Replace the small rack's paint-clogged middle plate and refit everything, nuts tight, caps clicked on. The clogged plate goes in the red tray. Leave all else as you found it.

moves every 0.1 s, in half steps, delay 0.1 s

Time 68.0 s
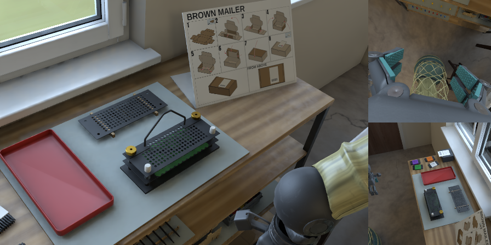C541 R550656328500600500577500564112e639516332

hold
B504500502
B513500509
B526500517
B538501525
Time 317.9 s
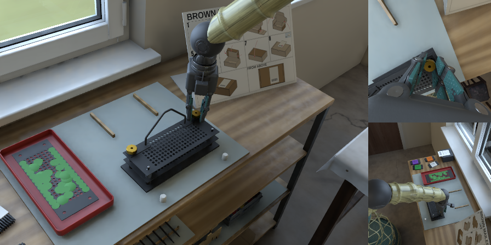C541 R526676463499600500599501486024e603532429

R499498498499608498500
R499498498499580498500
R499498498501536497500
Re495500496
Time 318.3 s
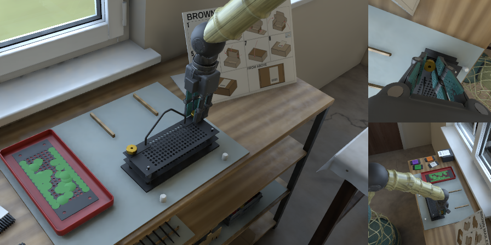C541 R526677463499600500569501427024e591527416

hold
hold
R499498498500490500511
R499498498500452500500
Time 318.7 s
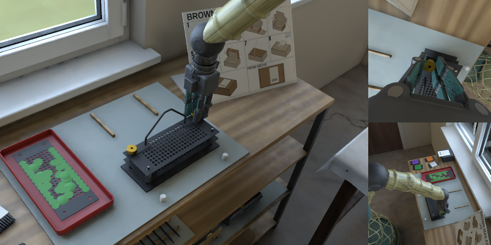C541 R526677463499600501569501427024e590527416

R499496498499412498500
R502498499499394498500e562522564
R500502500500390500500
R500502500500390500500e566534567
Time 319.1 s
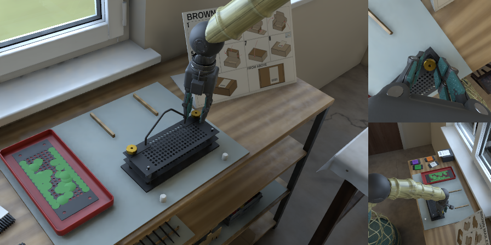C541 R526676463500600500599500484035e599530425

R500500500500390500500
R500498500500390500500e561542562
R500500500500390500500
R500500500500392500500e555548559
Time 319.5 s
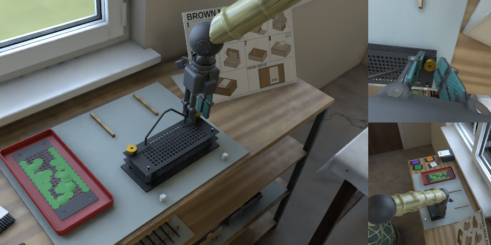C541 R526676463500600500578500563035e613538439

R499500498500392500500
R499500498500390500500
R499500498500390500500e544552547
R499500498500390500500
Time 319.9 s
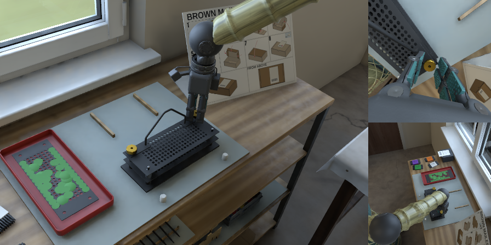C541 R525676463500600501506499600035e623548450

R500502500498390501500
R500500500498390501500e533550535
R501500497500392500500
R499500498500394500500e524544528
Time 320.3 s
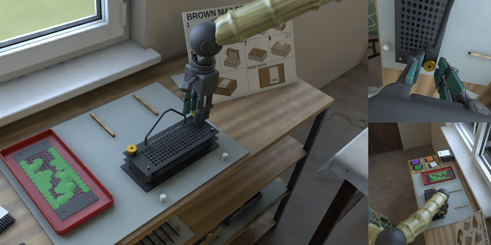C541 R526676463500600500430500572035e631559459

R499500498500394500500
R500500500500394500500
R499498498500396500500e518536520
R499498498500396500500
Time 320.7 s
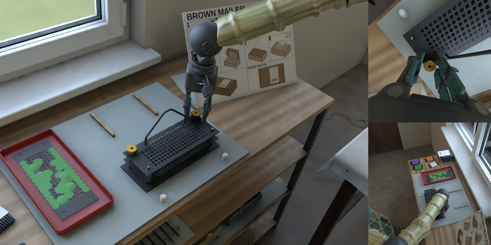C541 R526676463500600500400500499035e635567464

R500500500500396500500
R500500500500396500500e512530514
R498500496498396501500
R499500498500422500500
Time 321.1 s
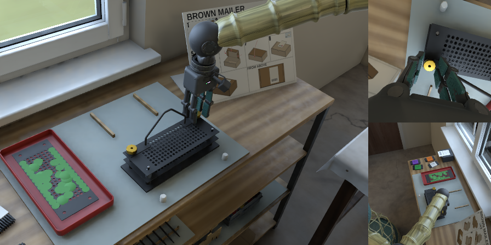C541 R525676463500600500430500428035e638575467

R500500500500466500500
hold
hold
R499498498500508500465
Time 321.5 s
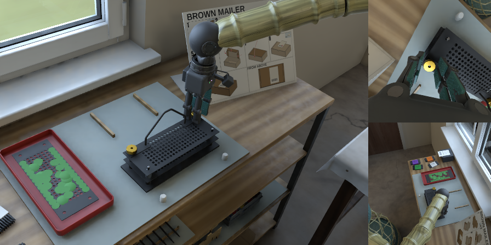C541 R525676463500600500450500413035e639577468

R499498498500544500500e496494497
R499498498500584500500
R499500498500600500500e492474489
R499500498502604499500
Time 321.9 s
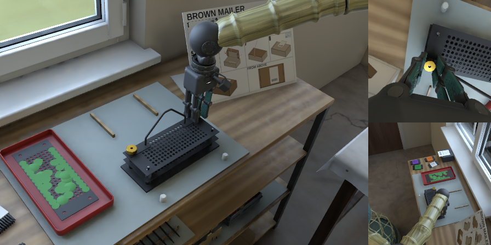C541 R525676463500600500419500442024e638575467

R499500498500606500500e490470485
R500500500500604500500
R500500500500604500500e486468483
R500500500502606499500
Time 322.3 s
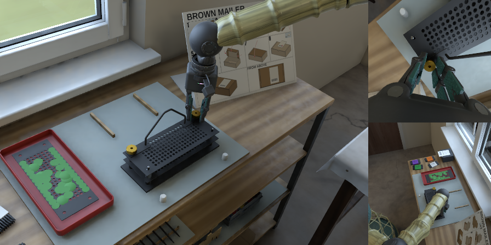C541 R526676463500600500401500517024e635568464

R499498498502606499500e481462478
R499498498500608500500
R499498498500610500500
R500498500502608499500e470454466
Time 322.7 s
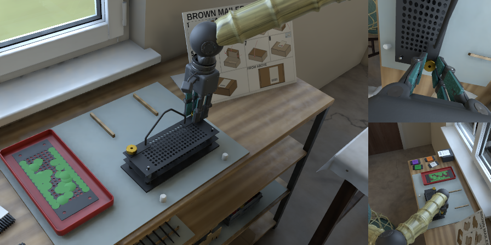C541 R526676463499600500445500583024e632560459

R499498498501608497500
R500498500499610498500e463450461
R499498498500610500500
R499498498500610500500e456452453
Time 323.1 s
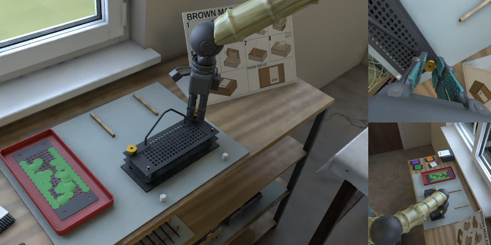C541 R526676463499600500524500597024e625550451

R499498498499610498500
R499498498499608498500e450454445
R499498498500610500500
R499498498500610500500e441458438
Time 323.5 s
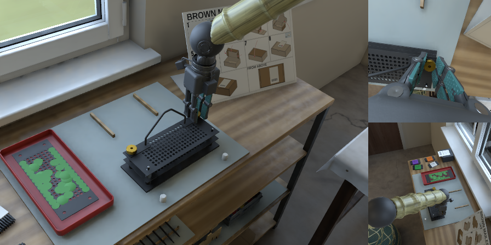C541 R526677463499600500588501548024e614539440

R499498498499608498500
R499498498499610498500e436466437
R499498498499610498500
R499498498499608498500e435476435
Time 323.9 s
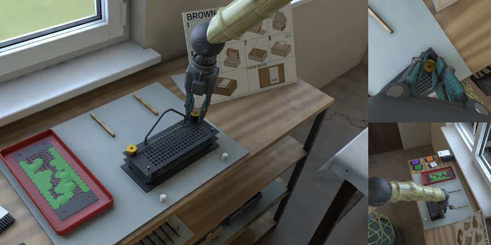C541 R526677463499600500594501466024e601531427

R499498498501608497500e435482435
R499498498499608498500
R499498498499610498500
R499498498499610498500e431496435
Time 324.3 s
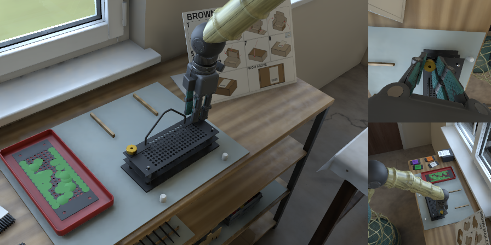C541 R526677463499600500539501408024e588527413

R499498498499608498500
R500500500500496500500
hold
hold
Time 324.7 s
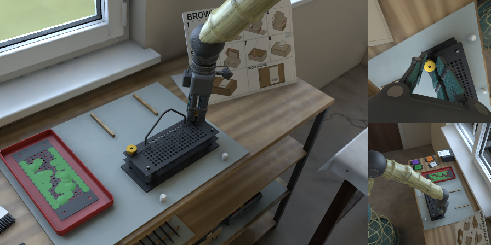C541 R526677463500600501507501400024e578526404

hold
hold
R500500500500500500500
hold
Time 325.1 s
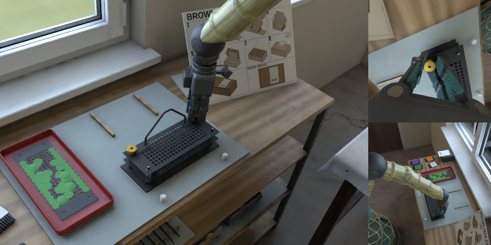C541 R526677463499600501509501400024e580526406

hold
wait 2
R500500500500500500512
hold
hold
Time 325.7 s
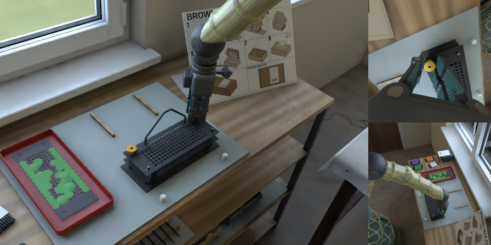C541 R526677463499600500509501400032e580526406

hold
hold
hold
R502482499499496498492
R503464496499494498500
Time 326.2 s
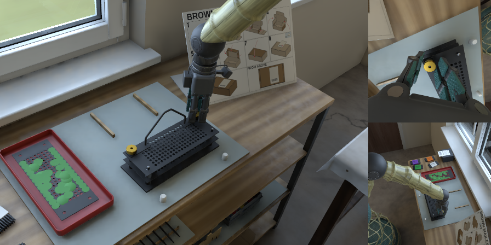C541 R526677463499600500509500400036e580526406

R512456484500484500500
R525460470500472500500
R546474450500460500500
R560490435500448500500e574468489
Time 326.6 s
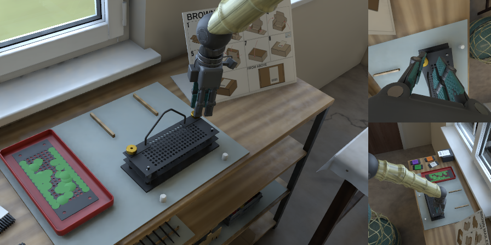C541 R530668459500600500525500403028e587521402

R567510427500444500500e571476500
R565530431499446498500e552486508
R553550442501454497500e523500517
R539560458500466500500e500512525
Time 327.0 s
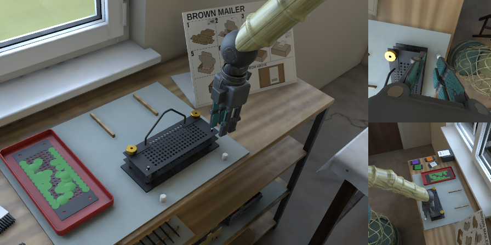C541 R544672443500600500562500421028e601516401

R522554477500482500500e481518524
R510542490
R503524496499500498500
hold
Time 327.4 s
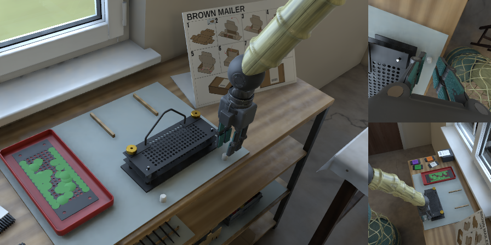C541 R548683439500600500571500429028e598518406

hold
hold
R497514499
R496530497
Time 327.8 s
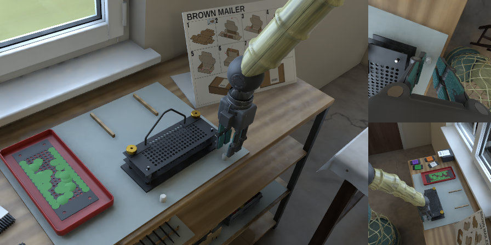C541 R548683439500600500570500429028e597519407

R497536499
R497532499
R500522500
R500512500
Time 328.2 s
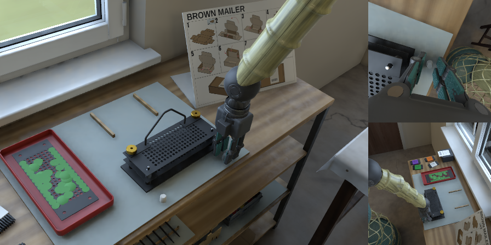C541 R548690438500600500570500429028e591523410

R500504500
hold
hold
R499500498500500500472
hold
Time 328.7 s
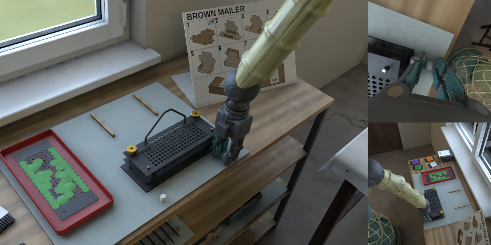C541 R548691439500600500570500429028e590524410

hold
hold
hold
hold
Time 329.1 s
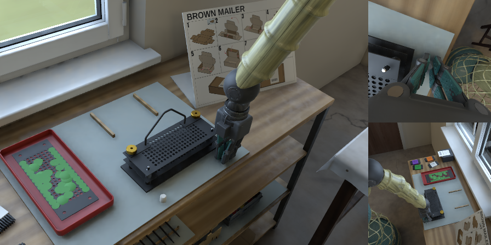C541 R548692438500600500570500429011e590524410

hold
hold
R500488500
R500474500
R500464500
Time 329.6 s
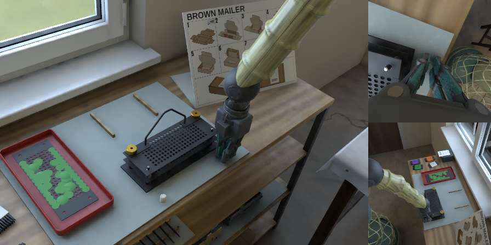C541 R548690439500600500570500429011e591523410

R497458504e535480485
R487444514e542478486
R475434525
R465444535
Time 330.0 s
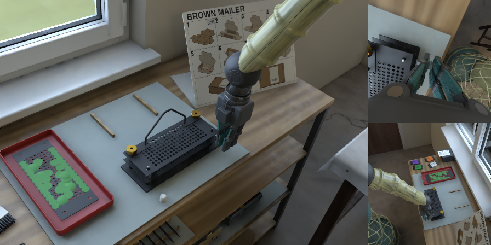C541 R546679441500600500570500429011e598519406

R458466541
R464488538
R474502528
R487504514501500502500
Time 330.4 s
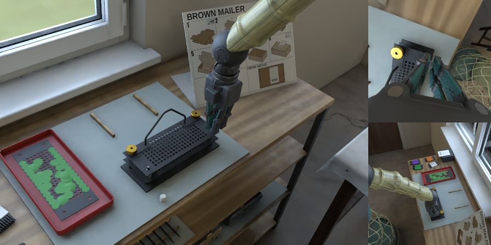C541 R538673449501600500570499429011e599519407

hold
hold
hold
R500504500
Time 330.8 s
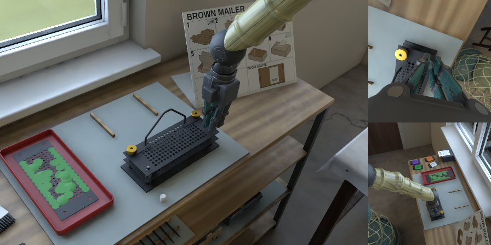C541 R537673450500600500570500429011e598520408

R501510502
R503514501
R502512499
R499510498e499506510
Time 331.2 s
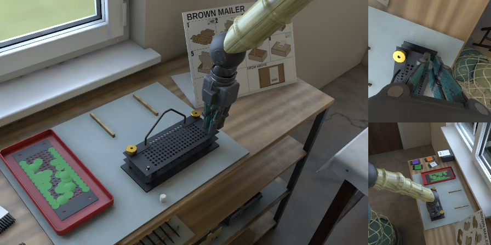C541 R538676450500600500570500429011e597521409

R499512498
R500512500
R500514500
R500516500
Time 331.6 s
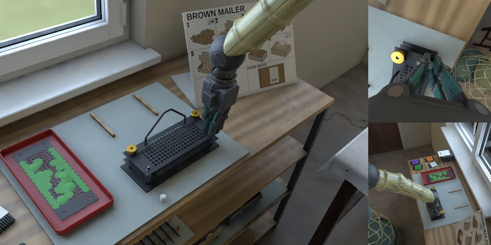C541 R537677450500600500570500429011e597521411

R500520500
R500522500
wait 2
R500514500
R500506500
